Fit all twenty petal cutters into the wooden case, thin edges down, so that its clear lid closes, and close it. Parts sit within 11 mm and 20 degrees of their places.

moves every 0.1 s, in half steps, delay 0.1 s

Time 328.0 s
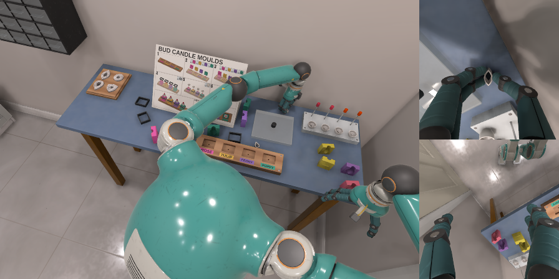C557 R608681303500600500434500575126t500425646i512574647m488574647e620640231 L603730447500600500579499562009t500514646i512487647m488487647e532672421

L496454498
L483428492
L466414483
L443418472
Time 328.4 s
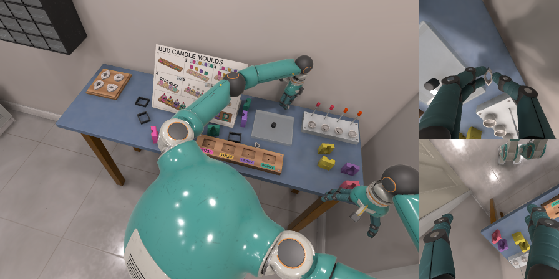C557 R608681303500600500434500575126t500425646i512574647m488574647e620640231 L600719446501600501579499562009t500514646i512488647m488487647e530668423

L426436462t500495498
L409458453
L396476447t500494498i500504499m500505499
L383490442
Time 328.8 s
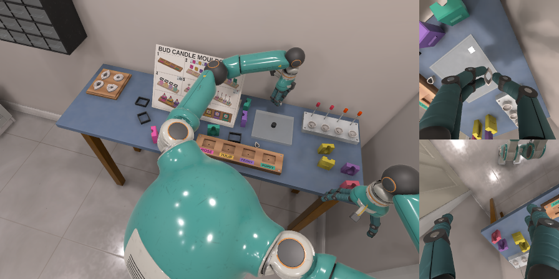C557 R608681303500600500434500575126t500425646i512574647m488574647e620640231 L584706437501600501579498562009t500514646i512488647m488487647e513663434

L381496440t500495498
L379500442m500505498
L376504451498500502500
L372504467
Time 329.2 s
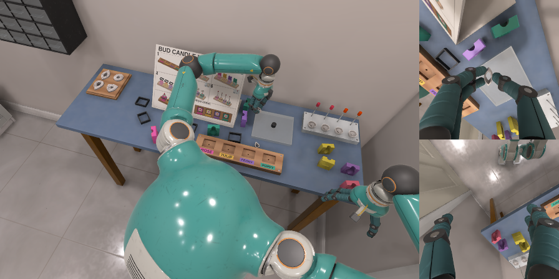C557 R608681303500600500434500575126t500425646i512574647m488574647e620640231 L558705425501600501579498562009t500513646i512488647m488487647e489663441

L370502484
L373502497
L382504506
L399504513
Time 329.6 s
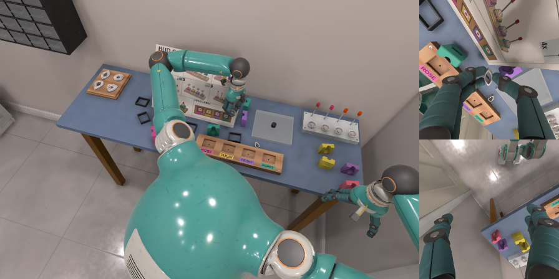C557 R608681303500600500434500575126t500425646i512574647m488574647e620640231 L531705422501600501579499562009t500513646i512488647m488487647e461657439

L415504513
L439510510
L461516508
L479514506
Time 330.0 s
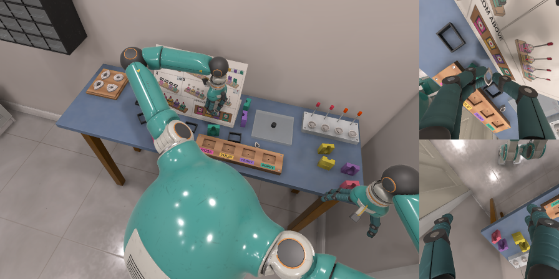C557 R608681303500600500434500575126t500425646i512574647m488574647e620640231 L514707424501600501579499562009t500513646i512488647m488487647e440645428

hold
L500502500
hold
hold
B499502503
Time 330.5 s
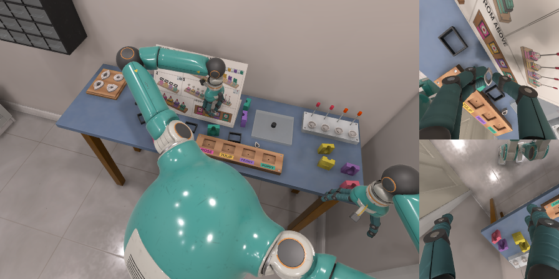C557 R608681303500600500434500575126t500425646i512574647m488574647e620640231 L512708425500600500579499562009t500513646i512488647m488487647e438643426

B497507509
B493515517
B490522524
B488526530
